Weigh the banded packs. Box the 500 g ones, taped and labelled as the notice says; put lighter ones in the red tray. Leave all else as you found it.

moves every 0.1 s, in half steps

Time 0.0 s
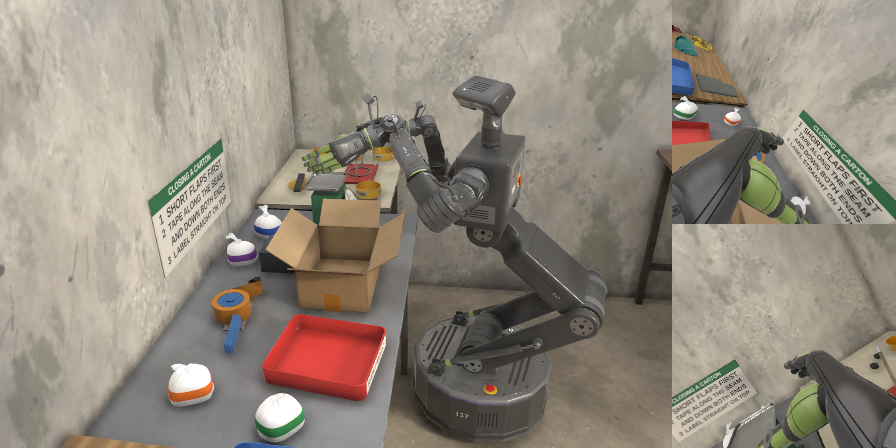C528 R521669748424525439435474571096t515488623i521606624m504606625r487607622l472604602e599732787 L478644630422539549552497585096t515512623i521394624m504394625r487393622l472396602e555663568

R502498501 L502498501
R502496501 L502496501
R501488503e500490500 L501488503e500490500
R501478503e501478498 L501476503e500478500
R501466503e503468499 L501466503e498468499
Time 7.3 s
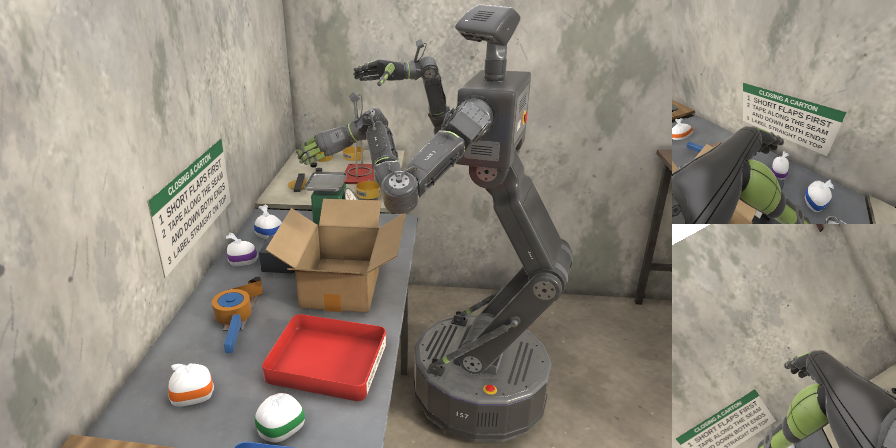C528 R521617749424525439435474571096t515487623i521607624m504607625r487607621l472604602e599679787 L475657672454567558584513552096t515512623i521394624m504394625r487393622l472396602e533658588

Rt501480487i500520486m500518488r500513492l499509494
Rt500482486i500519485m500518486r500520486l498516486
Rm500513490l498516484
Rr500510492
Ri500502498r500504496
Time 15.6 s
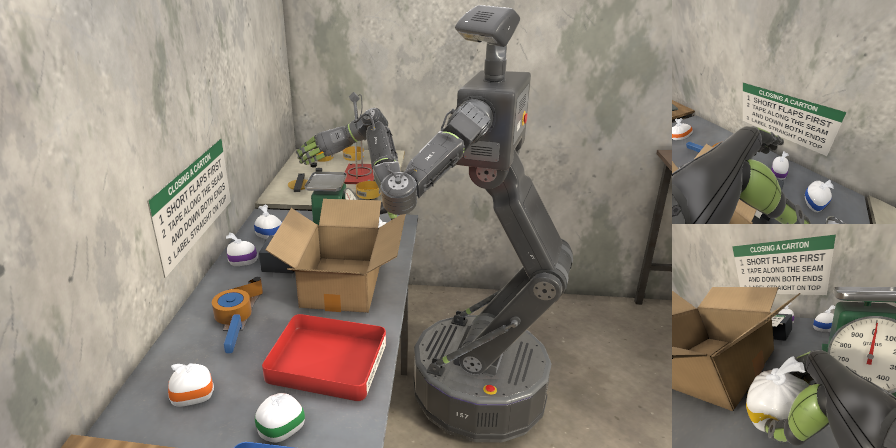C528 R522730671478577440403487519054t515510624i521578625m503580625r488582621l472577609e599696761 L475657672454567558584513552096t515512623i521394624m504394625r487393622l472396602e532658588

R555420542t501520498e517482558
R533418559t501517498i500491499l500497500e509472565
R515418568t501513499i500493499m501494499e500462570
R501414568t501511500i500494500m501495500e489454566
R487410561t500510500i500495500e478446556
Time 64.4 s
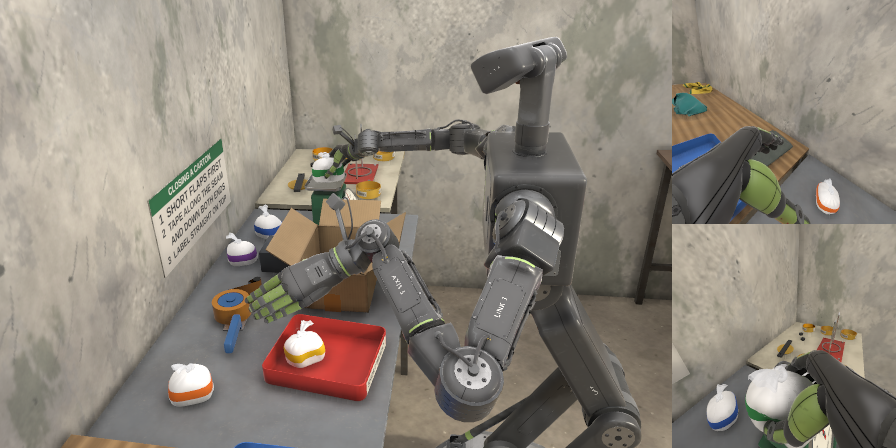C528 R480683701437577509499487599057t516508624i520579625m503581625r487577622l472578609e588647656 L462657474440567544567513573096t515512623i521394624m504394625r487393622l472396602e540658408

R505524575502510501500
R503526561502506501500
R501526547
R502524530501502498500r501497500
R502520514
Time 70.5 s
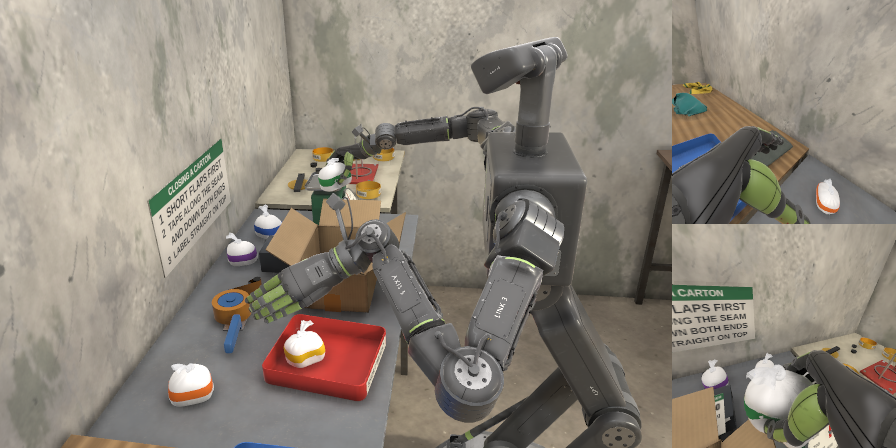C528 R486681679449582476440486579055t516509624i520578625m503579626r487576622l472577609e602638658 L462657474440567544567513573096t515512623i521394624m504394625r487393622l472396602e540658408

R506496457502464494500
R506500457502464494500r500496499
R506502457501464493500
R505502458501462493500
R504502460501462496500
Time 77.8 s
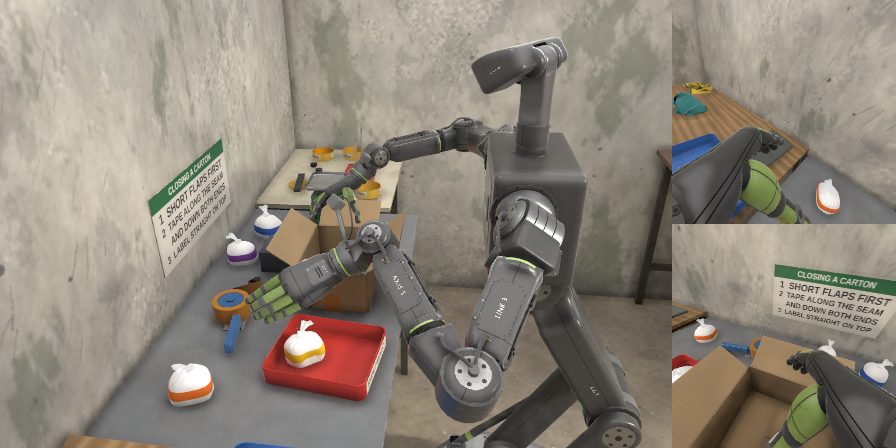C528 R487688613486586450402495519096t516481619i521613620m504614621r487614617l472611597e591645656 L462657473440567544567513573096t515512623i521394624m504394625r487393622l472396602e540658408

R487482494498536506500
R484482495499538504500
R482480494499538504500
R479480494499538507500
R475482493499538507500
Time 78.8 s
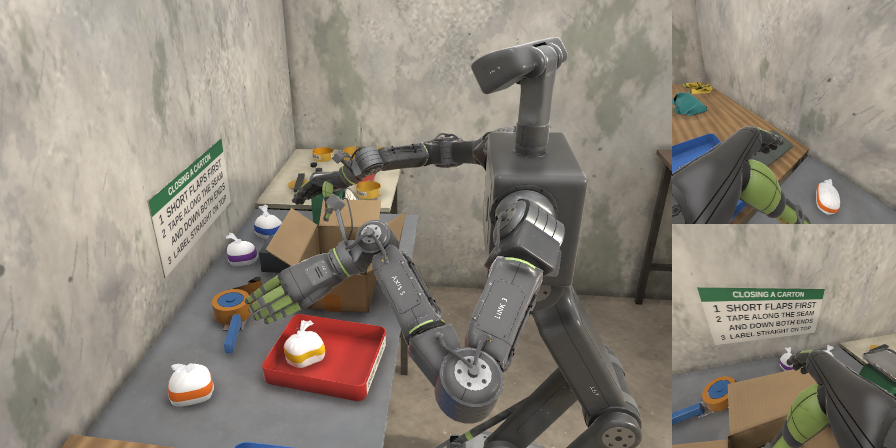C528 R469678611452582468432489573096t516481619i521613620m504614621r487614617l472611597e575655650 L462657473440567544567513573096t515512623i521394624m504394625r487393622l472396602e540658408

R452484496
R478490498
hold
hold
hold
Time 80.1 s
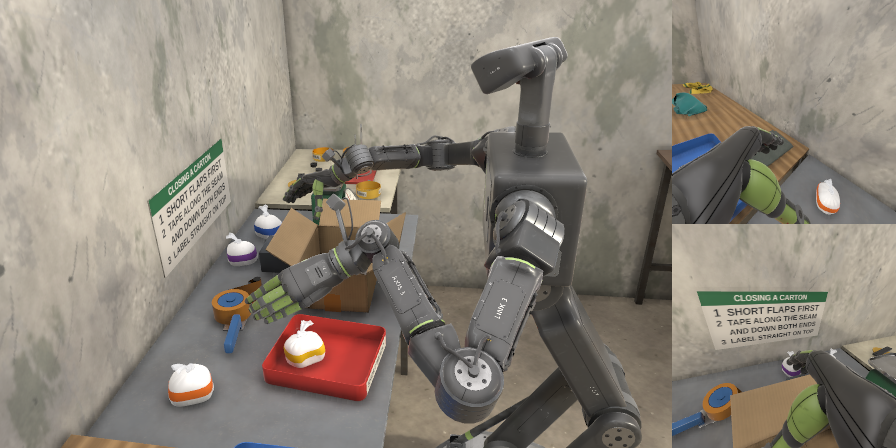C528 R464676611452582468432489573096t516481619i521613620m504614621r487614617l472611597e569656648 L462657473440567544567513573096t515512623i521394624m504394625r487393622l472396602e540658408

B503502514
B506505529
B509507543
B512509555
B514510564
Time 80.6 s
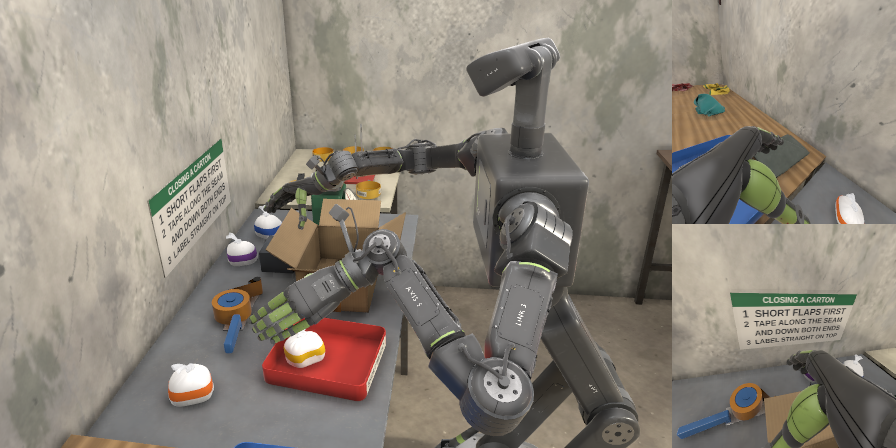C528 R453676596456582464425489566096t516481619i521613620m504614621r487614617l472612597e550656641 L464657459436567538560513579096t515512623i521394624m504394625r487393622l472396602e550658399

B515511570
B515512572
B515512572
B514511568
B513510561
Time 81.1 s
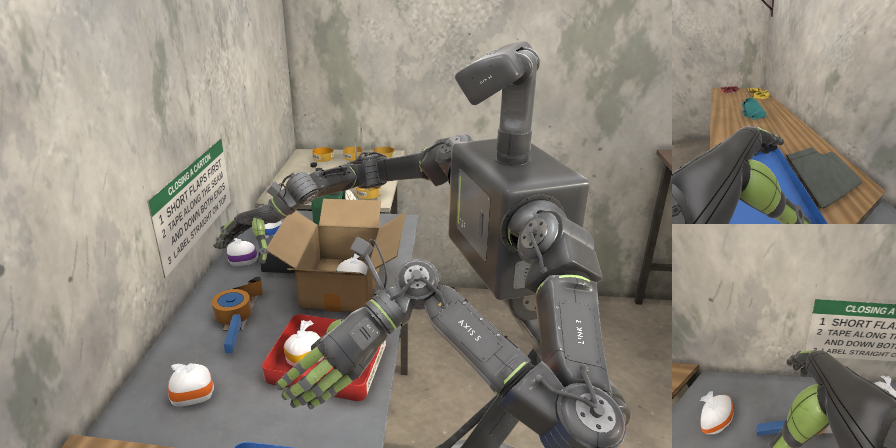C528 R430676550467582453411489544096t516481619i521613620m504614621r487614617l472611597e512656619 L477657420428567520537513592096t515512623i521394624m504394625r487393622l472396602e576658386

B510508550
B508506537
B505504523
B502502509
hold
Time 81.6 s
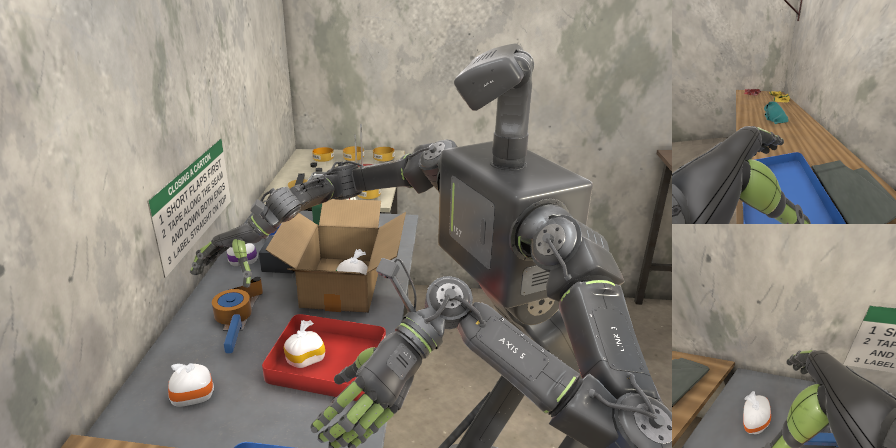C528 R423676521474582449405489530096t516481619i521613620m504614621r487614617l472611597e497656606 L489657400426567509523513596096t515512623i521394624m504394625r487393622l472396602e589658382

R502498504
hold
hold
hold
hold
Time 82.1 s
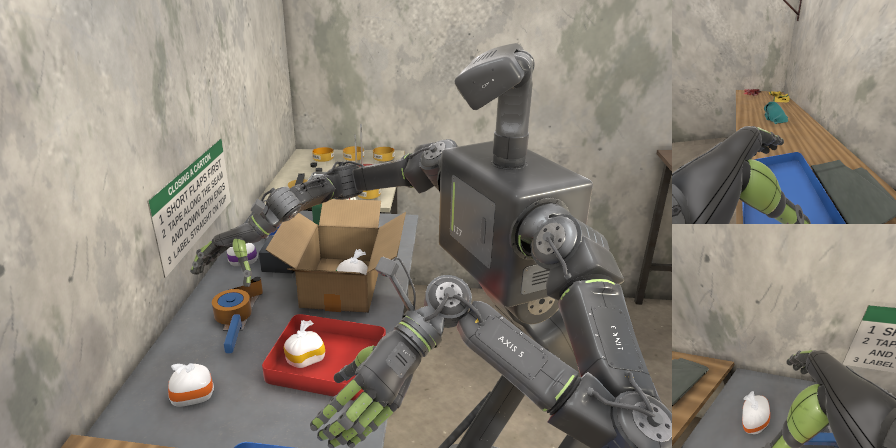C528 R423676522474582449405489530096t516481619i521613620m504614621r487614617l472611597e497656606 L488657401426567509523513596096t515512623i521394624m504394625r487393622l472396602e588658382

hold
hold
hold
R480510484500502500500
R458524468498506501500
R449542456497516503500
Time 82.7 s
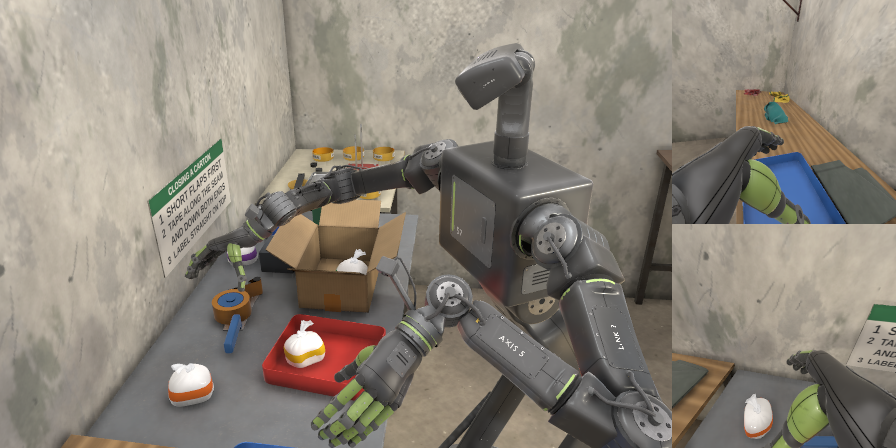C528 R418679519473582449406489532096t516481619i521613620m504614621r487614617l472612597e494658601 L488657401426567509523513596096t515512623i521394624m504394625r487393622l472396602e588658382

R450556458496528506500
R461558464495536509500
R471554473495538509500e489538427
R478556479495536509500
R479556481495536509500
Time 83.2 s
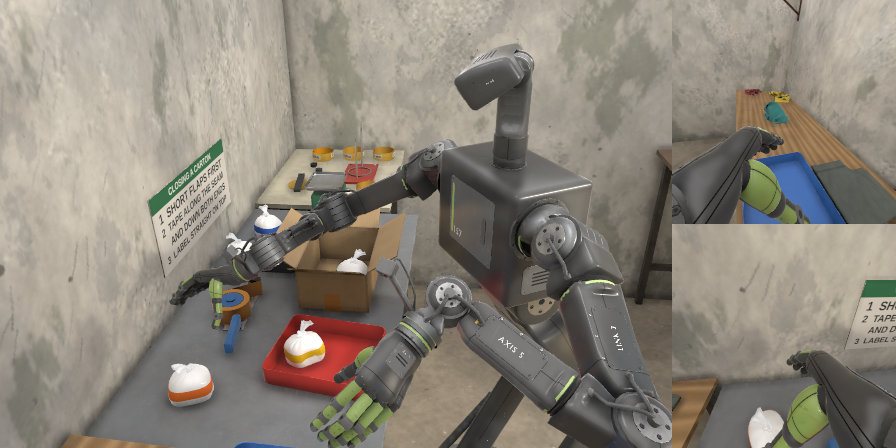C528 R407694510454577457421486559096t516481619i521613620m504614621r487614617l472612597e491669581 L488657401426567509523513596096t515512623i521394624m504394625r487393622l472396602e588658382

R484560483496534506500
R490558487496530506500
R494554492496526506500
R496546495495522504500
R497526499497514503500
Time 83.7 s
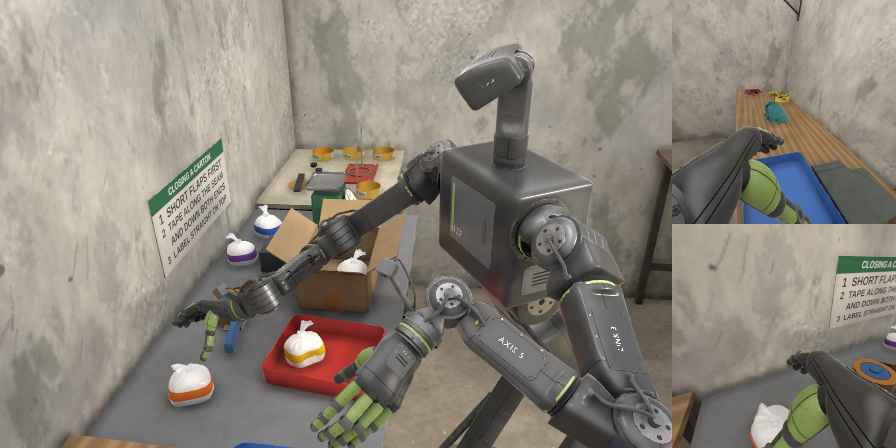C528 R403709506440573468440485579096t516481619i521613620m504614621r487614617l472612597e493677565 L488657401426567509523513596096t515512623i521394624m504394625r487393622l472396602e588658382

R501506502
hold
R502498504
Re494492500
hold
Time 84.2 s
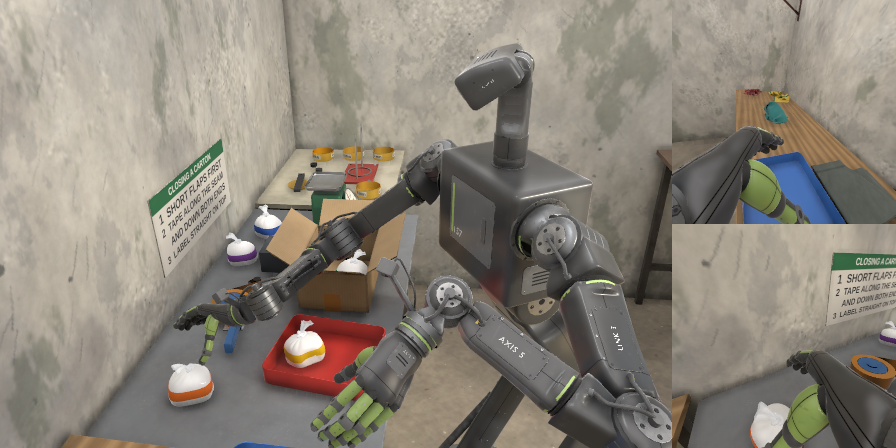C528 R403710506439573469442485580096t516481619i521613620m504614621r487614617l472612597e493677563 L488657401426567509523513596096t515512623i521394624m504394625r487393622l472396602e588658382

R497512497500504500500t500495497i500506496m500506496r500506496l500505496
R488540488498512501500t502493496
R486564482497512503500t499495497
R490576487499508503500
R496578495
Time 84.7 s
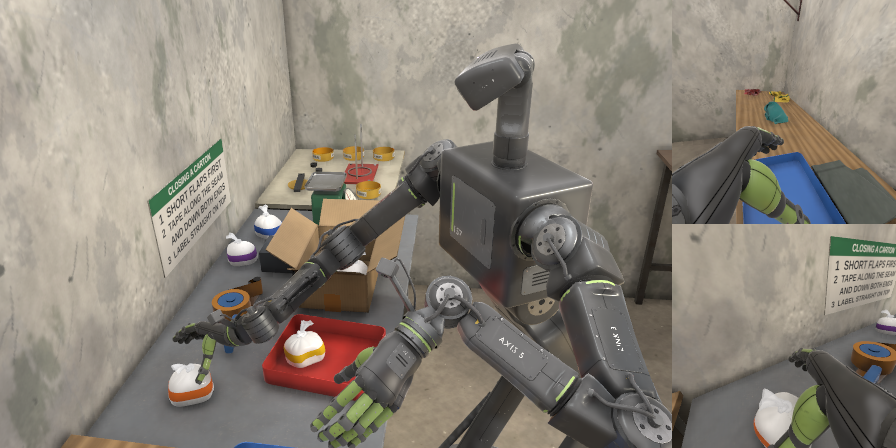C528 R400721504436572473448485584096t516475616i521619616m504619617r487620613l472616593e494678552 L488657401426567509523513596096t515512623i521394624m504394625r487393622l472396602e588658382

R500570500
R503558503
R503544503
R501526502
R501510502499500498500
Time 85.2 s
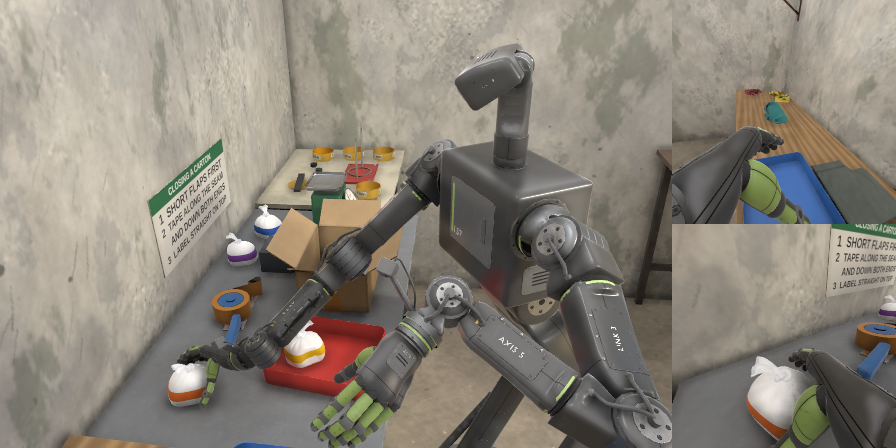C528 R399737503436572473449485585096t515475616i521619616m504619617r487620613l472616593e497679541 L488657401426567509523513596096t515512623i521394624m504394625r487393622l472396602e588658382

hold
hold
hold
hold
R503496503
hold
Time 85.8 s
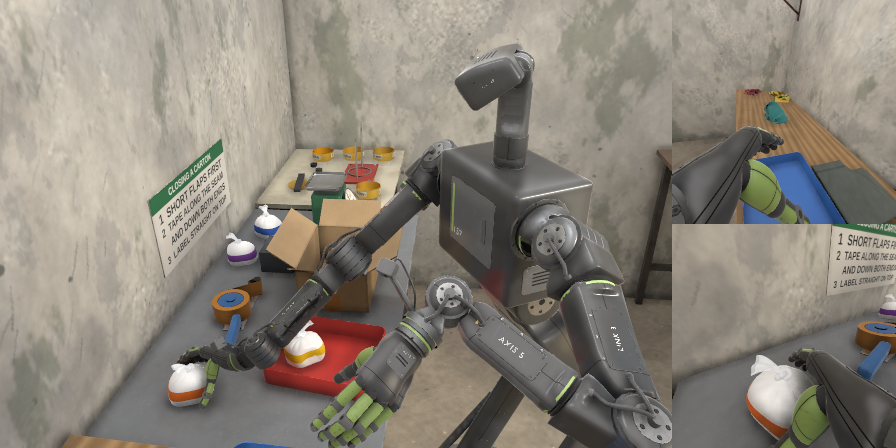C528 R399738503436572473449486585096t515475616i521619616m504619617r487620613l472616593e497679541 L488657401426567509523513596096t515512623i521394624m504394625r487393622l472396602e588658382

hold
hold
Rt500508505i500488508m500489508r500489507l500489509
Rt500512507l500488509
Ri500485507m500488506r500489507l500489508
Rt500507503i500483503m500486502r500488503l500489506
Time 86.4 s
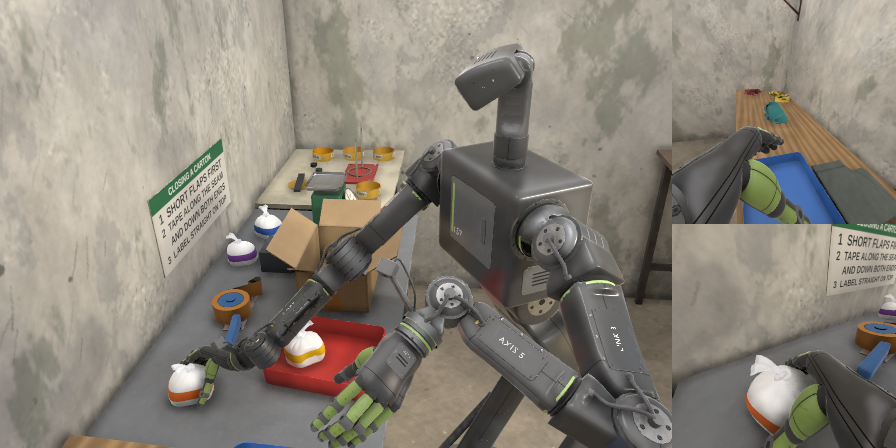C528 R399738503436572473449486585096t515485622i521606624m504609624r487609620l472605602e497679541 L488657401426567509523513596096t515512623i521394624m504394625r487393622l472396602e588658382

Rt500513503i500488502m500487501r500488501
Rt501501501i500496501m500487501r500487500l500494503
Ri500504500m500488500r500488500l500499501
R503496501t501495499m500488500r500487500l500499501
Rt500509503i500498501m501500500r501500500l500497501
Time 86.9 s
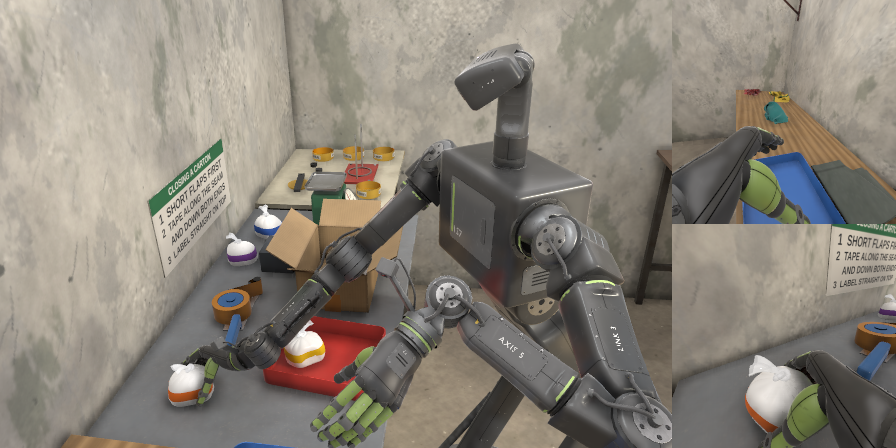C528 R399738503436572473449486585096t515486622i521602625m504595625r487592621l472598606e497679541 L488657401426567509523513596096t515512623i521394624m504394625r487393622l472396602e588658382

Rt500519504i500492502m501500500r500504500
Rt500527505i500488502m500498500
Rt501525503i500488502m500494500
Rt501519502
Rt501516501
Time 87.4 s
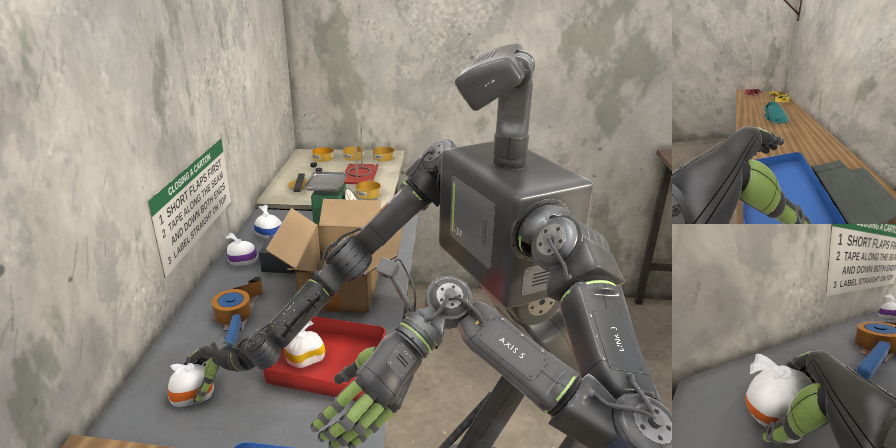C528 R400738503436572473449486585080t515502626i521598626m504596626r487594621l472594607e497679541 L488657401426567509523513596096t515512623i521394624m504394625r487393622l472396602e588658382

Rr500499500
Rm500494500
Rt500514500
Ri500491501
hold
R502480504i500490501m500494500r500499500l500499501
R504452505t501514500m500493500r500498500
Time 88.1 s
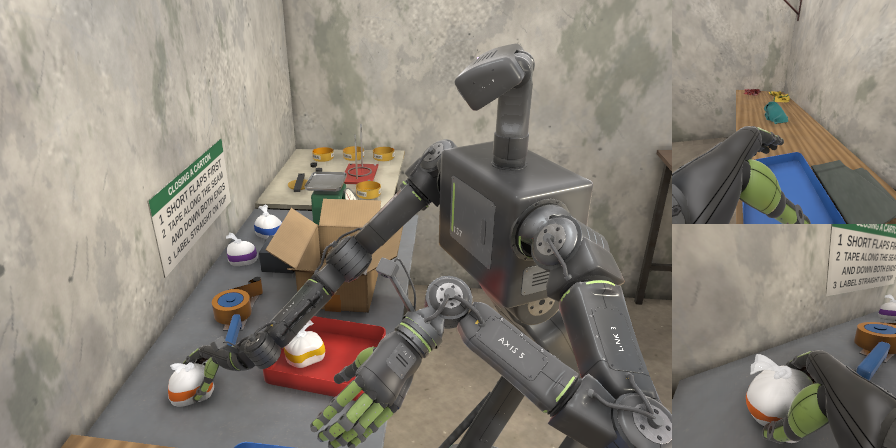C528 R400738503436572473449486585076t514505626i521596626m504596626r487593621l472594607e497679542 L488657401426567509523513596096t515512623i521394624m504394625r487393622l472396602e588658382

R505422511e482496562
R506398519499500503500e479488569
R506392534499502503500t502514500i500491501l500499500e480484571
R507396547500504500500r500498500
R504406561500506500500l500499500
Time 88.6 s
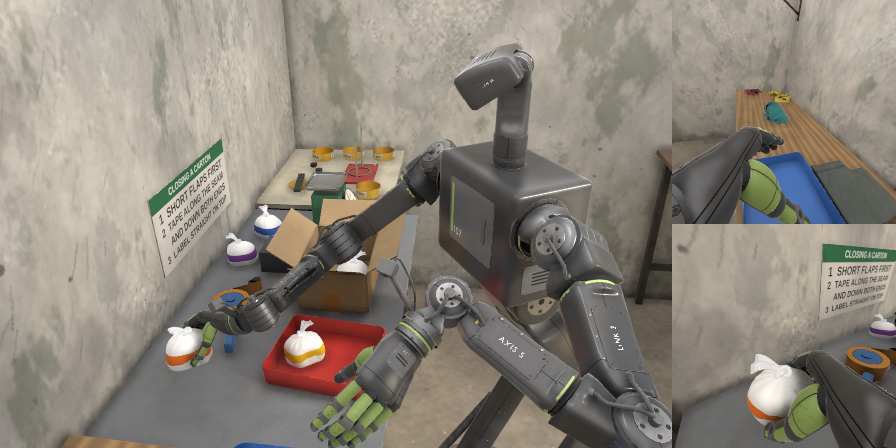C528 R401714510436572475450486585074t513506626i521595626m504595626r487593621l472592608e493677561 L488657401426567509523513596096t515512623i521394624m504394625r487393622l472396602e589658382

R503412570500506500500
R505418580500506500500t502514500m500493500
R508422581499508503500e496476569
R509428585499508503500i500491501e500474567
R511434589500508500500m501493499r501498500e505476565
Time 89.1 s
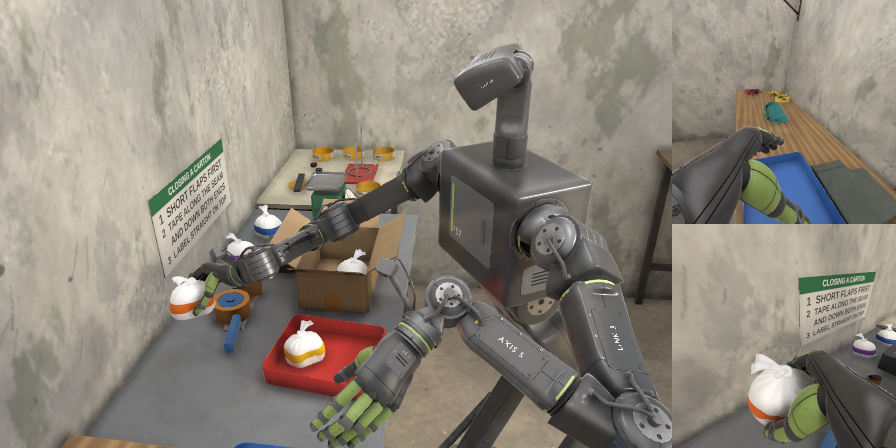C528 R402693531434572478455486588073t513506626i521595626m503594626r487592621l472592608e492672580 L488657401426567509523513596096t515512623i521394624m504394625r487393622l472396602e589658382

R513444594500508500500e511476567
R512452597500508500500e516476569
R511458599500506500500i500491500r500498500l500499501e520476570
R510466602500506500500e525474570
R509472605500506500500t502515499i500491500e529472570
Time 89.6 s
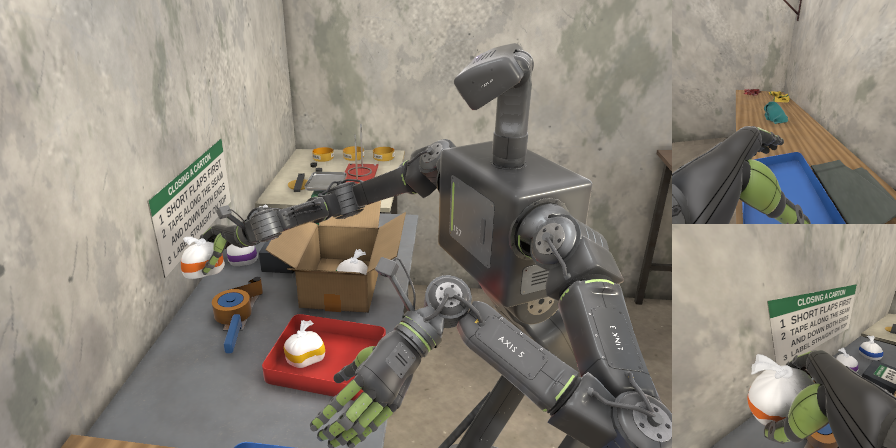C528 R405682557433572483461486591072t513506626i521593626m504593625r487592621l472592608e497665599 L488657401426567509523513596096t515512623i521394624m504394625r487393622l472396602e589658382

R510474606m500493500r500497500e536470570
R512476601500502500500t502516499i500490500l500499500e538468566
R513476594t502516499i500489500m500491499r500495500l500498501e538464560
R513478583t502517499l500498500e534464551
R512482571i500489500m500491499r500495500l500497500e530468542
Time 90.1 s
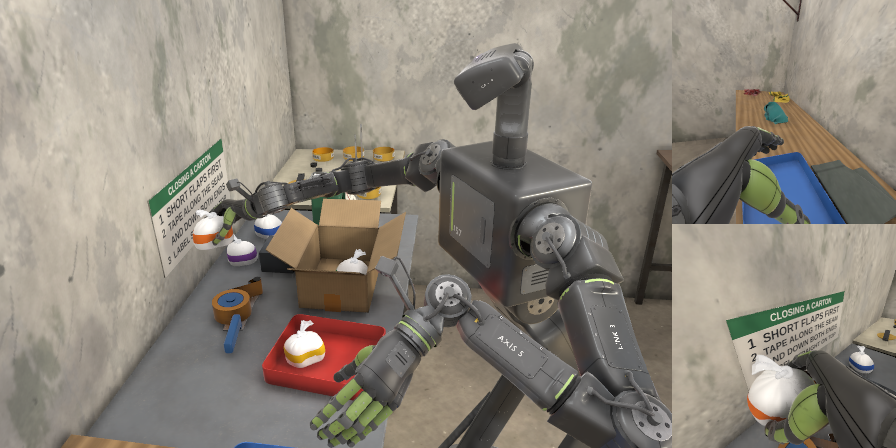C528 R407677584433572484463486592068t513508625i521591626m504591625r487589621l473589609e508656617 L488657401426567509523513596096t515512623i521394624m504394625r487393622l472396602e588658382

R507486549t502518499i500489500m500491500r500495500l500497500e522478528
R505490522i500489500m500490500
Ri500489500r501495500l500498500
Rt502518498i500489500
Ri500489500m500491499
